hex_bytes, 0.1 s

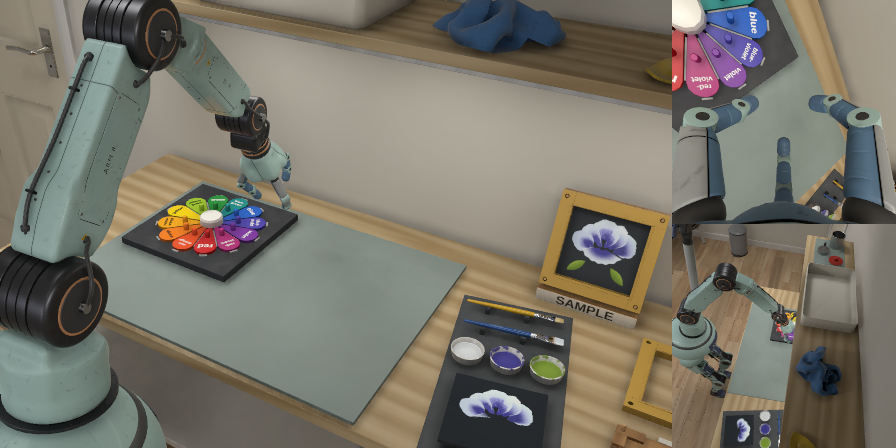R -118 745 1300, 19 89 42, 98 -19 -4, 65, tips 0 -41 147, 35 20 146, -35 20 147. Base. Camera 912, 1 54 84, 100 -1 0

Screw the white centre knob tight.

done
